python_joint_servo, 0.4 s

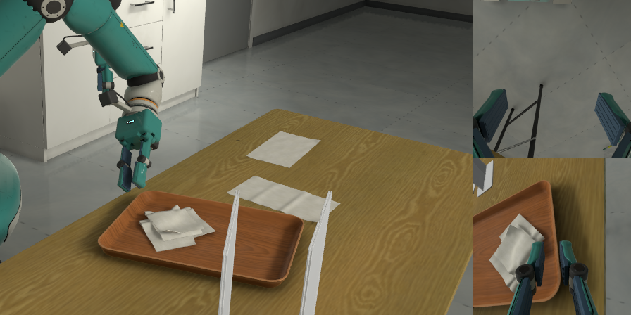R joints -16 38 106 -58 94 6, 421 -281 787, -22 -80 -55, -75 50 -44, 18. L joints -17 17 112 -22 59 30, 420 151 800, 0 0 -100, 0 100 0, 96. Torso joints 328. Camera 267 -1329 1280, 29 88 -38, 96 -28 7
right.servo_j([-0.285, 0.666, 1.856, -1.011, 1.649, 0.112])
right.gripper.move(0.018)
left.servo_j([-0.291, 0.295, 1.955, -0.391, 1.032, 0.517])
left.gripper.move(0.096)
torso.move(0.328)

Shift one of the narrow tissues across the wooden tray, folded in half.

right.servo_j([-0.230, 0.533, 1.862, -0.982, 1.486, 0.184])
right.gripper.move(0.021)
